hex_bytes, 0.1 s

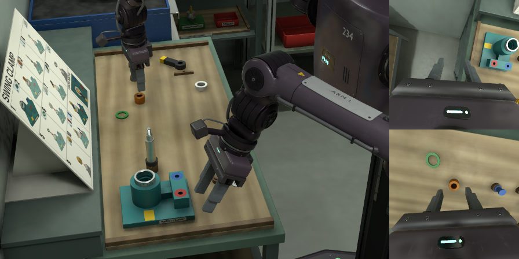R -187 931 1531, 0 100 0, -36 0 93, 50. L -5 820 920, -44 89 -12, -26 0 97, 46. Base. Camera 1010, -2 58 81, 100 3 0

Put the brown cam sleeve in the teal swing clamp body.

7FD7FF82D8008008008AD80080080080080080094E800800800
